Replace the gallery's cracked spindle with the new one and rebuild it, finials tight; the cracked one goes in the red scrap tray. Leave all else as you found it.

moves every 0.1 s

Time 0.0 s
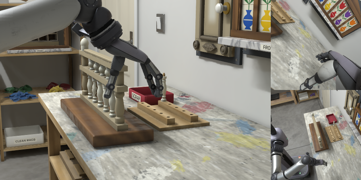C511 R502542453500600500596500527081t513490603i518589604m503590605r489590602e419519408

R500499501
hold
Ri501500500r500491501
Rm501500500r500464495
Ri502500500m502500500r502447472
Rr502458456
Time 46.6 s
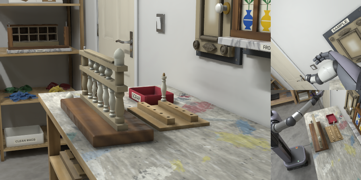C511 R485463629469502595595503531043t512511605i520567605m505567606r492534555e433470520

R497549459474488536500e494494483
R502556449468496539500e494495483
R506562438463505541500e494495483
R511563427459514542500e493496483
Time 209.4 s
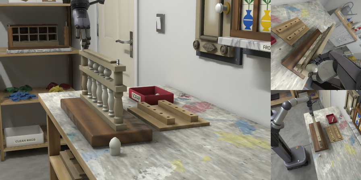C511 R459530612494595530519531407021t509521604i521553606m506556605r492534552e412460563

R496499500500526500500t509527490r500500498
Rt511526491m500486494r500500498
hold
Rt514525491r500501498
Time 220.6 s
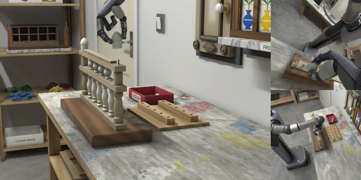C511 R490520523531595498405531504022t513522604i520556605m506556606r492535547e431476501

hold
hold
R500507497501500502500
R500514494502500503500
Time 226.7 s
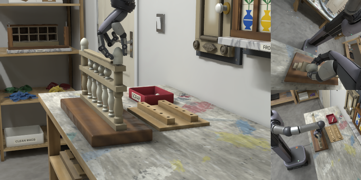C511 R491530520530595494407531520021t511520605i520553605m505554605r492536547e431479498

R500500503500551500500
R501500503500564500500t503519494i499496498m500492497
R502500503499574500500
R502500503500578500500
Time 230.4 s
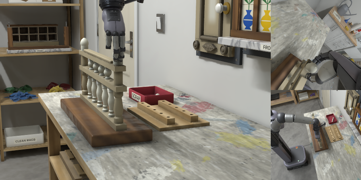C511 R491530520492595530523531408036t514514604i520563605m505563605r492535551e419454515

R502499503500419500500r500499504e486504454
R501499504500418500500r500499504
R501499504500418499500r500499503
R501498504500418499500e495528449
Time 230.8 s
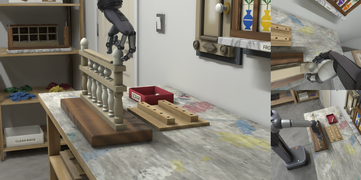C511 R491530520471595513586532460037t513514605i520564605m505564605r492534555e416457501

R500499505500418499500e500535452
R499499505500418499500
R499499504500418499500
R498499503500418499500
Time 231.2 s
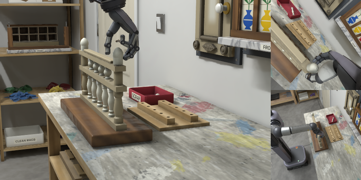C511 R491530521472595486585531542037t513514605i520564605m505564605r492534555e417467488

R497499502500418500500
R496499502500417500500
R496499502501417500500
R496499502501417500500
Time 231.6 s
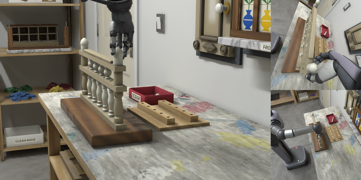C511 R491530521493595469521532593037t513514605i520564605m505564605r492534555e422475487

R496499501501417500500e521516518
R495499500501417500500e520512521
R496500499501418500500
R496500499501418500500
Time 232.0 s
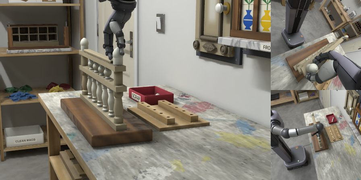C511 R491530520517595474449531580037t513514605i520564605m505564605r492534555e428479493

R497499499500418500500
R497499499500422500500
R498499499500442500500
hold
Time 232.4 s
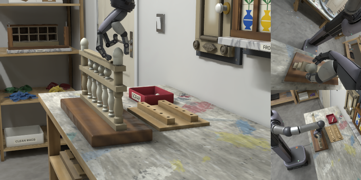C511 R491530521531595496406531511037t513514605i520564605m505564605r492534555e431479498

hold
hold
hold
hold
R499498500t499505500i500496500m500496500
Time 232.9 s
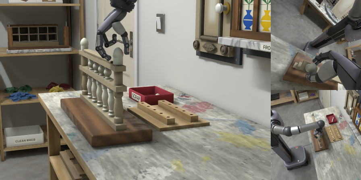C511 R491530521531595499405531505036t513515605i520563605m505564605r492534555e431479499

R500498500500501500500t499506500i500495500
R500498500500502500500t500506500i500495500m500495500
R500499500500503500500t500505500i500495500m500495500
R499499501500503500500t500500499i500495500m500495500
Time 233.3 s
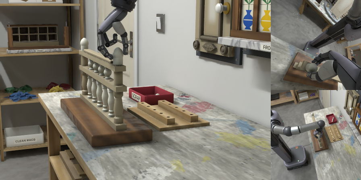C511 R491530520531595498405531506026t512520605i520558605m505558605r492534555e431479499

R498499501500505500500i500495500m500495500
R498499501500508500500t501506499i500499500m500499500
R499499501500513500500t501514498i499497499m500497499r500500498
R500499501500523500500t502520495i499495498m500495497
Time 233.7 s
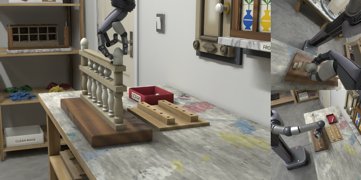C511 R491529520531595496406531513023t512520605i520556606m505556606r492534555e431479499

R499499502500534500500t503519495i499493498m499493497r500500497
R499499503500550500500t503519495i499491498m499491497e496503490
R500499503500564500500t503518495r500500498
R501499503500573500500r500500498
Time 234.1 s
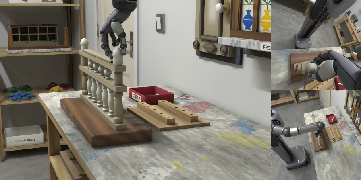C511 R491530520524595480428531562022t512522604i520556606m505557605r492534551e430480497

R501499503500578500500r500500498
R502500502500579500500
R502500501500580500500r500500498e481494476
R503500501500580500500
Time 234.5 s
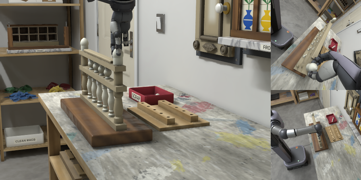C511 R491530521500595468500532595022t511522604i520556606m505557605r492534549e425478490

R503500500500580500500
R502500499500580499500t504518495r500501499
R502500498501580499500e481479494
R501500497500580499500
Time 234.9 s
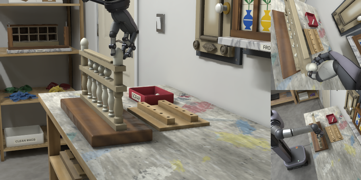C511 R492530521476595480572531561022t512522604i520556606m505557605r492535548e419473486

R500500497500580500500
R500500497500580500500i498491497r499501499e491465525
R499500496500580500500
R498500496500580499500
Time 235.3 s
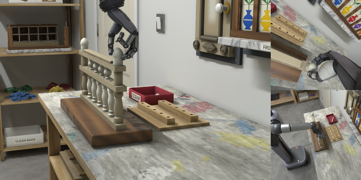C511 R492530520468595502595532495022t512522605i520556605m504557605r491536547e416462492

R497499496499580500500e503473547
R496499497499580500500e507480548
R496499497499580500500e510488547
R495500498499580500500e513495544
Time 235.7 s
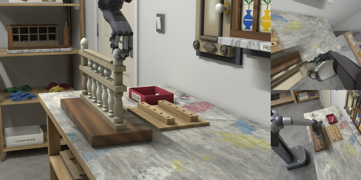C511 R492530520484595527549532419022t514522605i520556605m505556605r491536547e417455507

R495499499499580500500e515502540
R495499499499580500500e517507535
R495499500499576500500t500518495e517511529
R496499501499556500500
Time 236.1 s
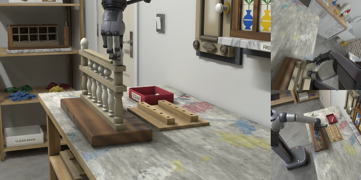C511 R491530520509595530471531410022t513521605i520556605m504555605r491536547e422456518

hold
hold
hold
hold
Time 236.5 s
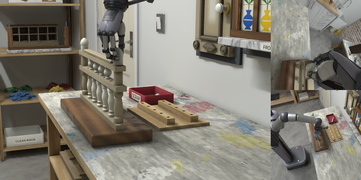C511 R491530520514595527454530416021t512521605i520555605m504555605r491536547e424458521

hold
R498499500500498500500t501514496i499494498m501495497
R498499500500494500500t500505499i500498499m500498499
R499499500500485499500t500499500i500501500m500501500
R499499500501472499500t500498500i500502500m499502500
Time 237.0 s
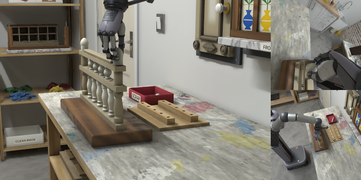C511 R491530520513595527456530415023t512520605i520556605m505556605r491536547e423457521

R501499500501453500500t500497500i500504500m500504500e489492483
R502499500500437500500t500497500i500505500m500505500
R502499501500426500500t500495499i500506500m500506500r500499504e485493466
R502498502500420499500t500497499m501504500
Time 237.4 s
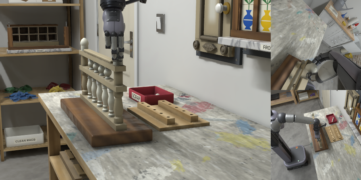C511 R491530520495595531513531406033t513516605i520561605m504561605r491535548e420455515

R502498503500419499500r501499505
R502498504500418499500t500501500r501499504e488512451
R502499505500418499500r500499504e492521449
R501499505500418499500e496529449
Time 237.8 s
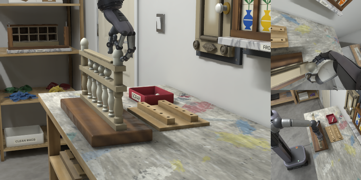C511 R491530520473595516581531451036t513515604i520564605m505563605r492534554e416457500

R500499504500418499500e500535454
R499499504500418499500r500500501e504538462
R498499504500418499500e508539471
R498499503500418499500e512535482
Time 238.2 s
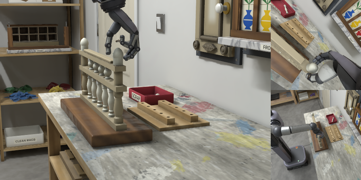C511 R491530521470595490589531533036t513515604i520564605m505563605r491534555e417468487

R497499503500418499500
R497499502500418499500
R496499502500417500500
R496499501501417500500
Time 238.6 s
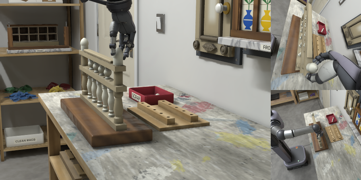C511 R491530520490595470531532590036t513515604i520564605m505563605r491534556e422476487

R495499501501417500500
R495500501501417500500
R496500500501417500500e518510522
R496499499500418500500
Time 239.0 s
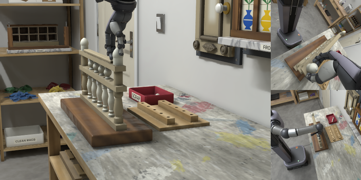C511 R491530520517595474449531580036t513515604i520564605m505563605r491534556e428479493

R497499498500418500500
R497499498500422500500
R498499499500443501500
R498499500500467501500
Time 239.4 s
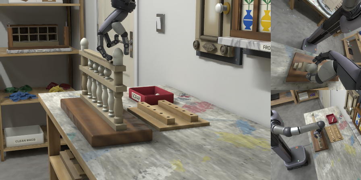C511 R491530520531595495406531516036t513515604i520564605m505563605r491534556e431480498

hold
hold
hold
hold
Rt500504500i500497500m500496500
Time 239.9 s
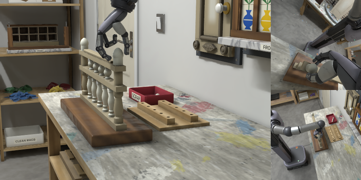C511 R491530520530595498405530504036t513515604i520564605m505563605r491534556e431480499

R499499501500501499500t500505500i500496500
R499499501500502499500i500496500m500496500
R499499500500503500500t500501500i500496500m500496500
R499499500500503500500t500499500i500496500m500496500
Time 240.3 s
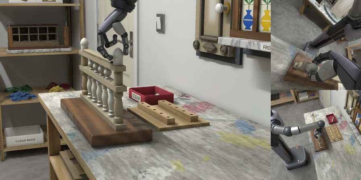C511 R491530520531595498405531506028t513519604i520559605m505558605r491534556e431479499

R499499501500504500500i500496500m500496500
R499499501500508500500t500499500i500496500m500498500
R499499501500513500500i500496500m500501500
R499499502500523500500t500504500i500499500m500498500
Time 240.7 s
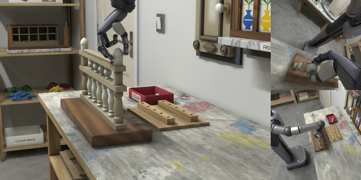C511 R491530520530595496406531513026t512517604i520555605m505557605r491534556e431480499

R500499503500534499500t501511498i499497499m500495498r500500498
R500499503500550499500
R501499504500564500500t501510498i499496499m500494498r500500497e493502486
R501499504500573500500i499495499
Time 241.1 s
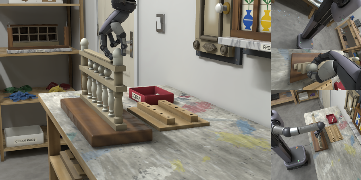C511 R491530520527595485417531547023t513520604i520555605m506557605r491534554e430479496

R502499503501578500500r500500498
R503499502501579500500t501511497i499494498m499492497r500500498
R503499501501580500500t501512497i499493498r500500498
R504499500500580500500t502514496i499492497m499490496r500500498
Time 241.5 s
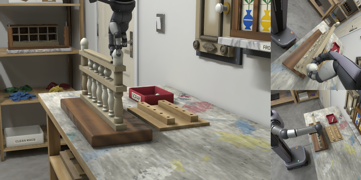C511 R491530521504595469489531594022t512521604i520555605m505557605r491534551e425478490

R504499499500580500500r500501498e480488483
R503499498500580500500r500501498e481485488
R503499497500580499500t500513497r500501498
R502499497500580499500
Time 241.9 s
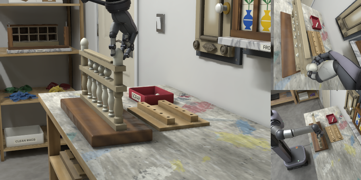C511 R491530521478595477565532569022t513521604i520555605m505557605r491535548e419474485

R501499496500580499500
R500499495500580499500t500514496i499493498m500491497r500501499e491465524
R499499495499580500500e495466533
R498499494499580500500e499469540
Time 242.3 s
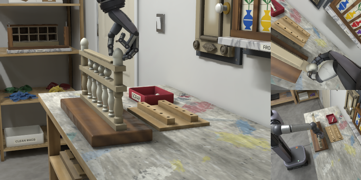C511 R492530521469595502595532495022t512521604i520555605m506556605r491536547e416463492

R496499495499580500500e503473546
R495499495499580500500e506479547
R494499496499581500500e510486547
R494499497499581500500e513494545
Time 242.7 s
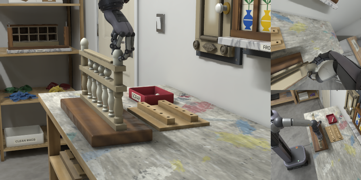C511 R492530520481595526558532425022t513521604i520555605m506556605r491536547e417455506

R493499498499580500500e515500541
R493498499499580501500e517506536
R493498500499576501500e517510529
R494498501499556501500
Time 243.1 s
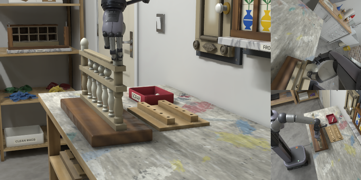C511 R492530520507595531480532407022t513520604i520554605m506556605r491536547e422456517

hold
hold
hold
hold
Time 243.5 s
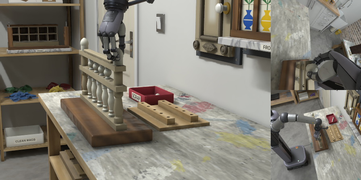C511 R492530520515595527455531416022t512520604i520554605m506556605r491536547e423458520

hold
R497498501500498500500t501511497i499496499m499494498
R497498501500494500500t500504499i500499499m500498499
R498498501500484500500t500499500i500501500m500501500
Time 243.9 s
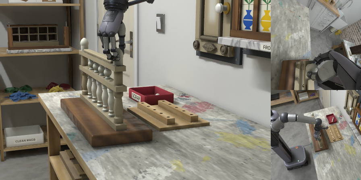C511 R491530520514595528457531415024t513519604i520555604m506556605r491536547e423458520

R499498500500472500500t500498500i500502500m500502500
R500499500500453500500t499497500i500503500m500503500
R501499500500437500500t499496500i500504500m500504500e487492475
R502499501500426500500i500505500m500505500r500499504
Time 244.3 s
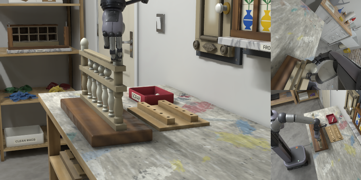C511 R491530520498595531503531405031t513516604i520559605m506560605r491536547e421456517

R503499502500421500500t500499500i500505501m500504500r500498505e485499459
R502499503500419499500r500498506
R502499504500418499500r500499505
R501498505500418499500m500501500e491520450
